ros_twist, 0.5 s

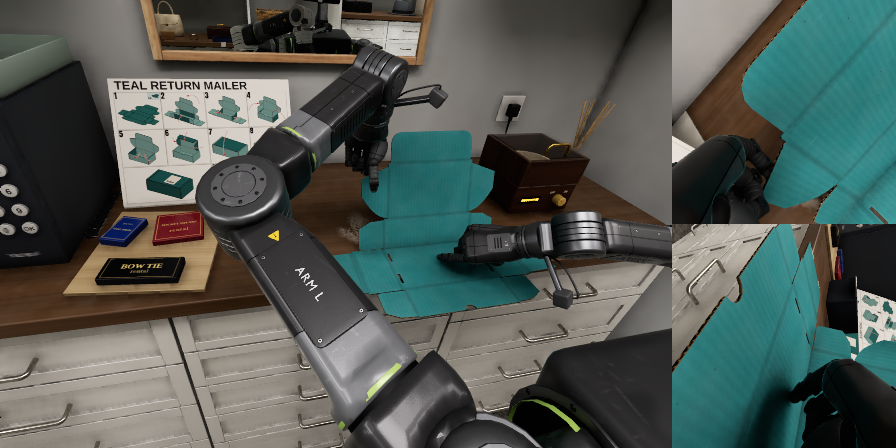R 466 -63 10, 63 -12 -76, 20 98 2, 56, tips 9 -1 124, 11 97 125, 6 44 65, -10 40 58, -21 40 53. L 559 135 150, -30 5 -95, -93 20 30, 37, tips 15 -11 114, 15 -82 115, 6 -43 74, -10 -40 66, -21 -39 59. Base. Camera -15 356 485, 79 -21 -58, -22 -97 6

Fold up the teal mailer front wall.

right_twist: {linear: {x: 0.003, y: 0.001, z: 0.002}, angular: {x: 0.08, y: 0.36, z: -0.01}}
right_gripper: {position: 0.057}
right_thumb: {thumb_x: 0.000, thumb_y: -0.014, thumb_z: -0.001}
right_index: {index_x: 0.000, index_y: 0.013, index_z: -0.001}
right_middle: {middle_x: 0.000, middle_y: 0.000, middle_z: 0.009}
right_ring: {ring_x: 0.000, ring_y: 0.001, ring_z: 0.006}
right_little: {little_x: -0.001, little_y: 0.000, little_z: 0.006}
left_twist: {linear: {x: -0.090, y: 0.093, z: -0.059}, angular: {x: -0.23, y: -0.23, z: -0.18}}
left_gripper: {position: 0.036}
left_thumb: {thumb_x: 0.000, thumb_y: -0.005, thumb_z: -0.001}
left_index: {index_x: 0.000, index_y: 0.002, index_z: -0.001}
left_middle: {middle_x: 0.000, middle_y: 0.000, middle_z: 0.000}
left_ring: {ring_x: 0.000, ring_y: 0.000, ring_z: 0.000}
left_little: {little_x: 0.000, little_y: 0.000, little_z: 0.000}
cmd_vel: {linear: {x: 0.000, y: 0.000}, angular: {z: 0.000}}
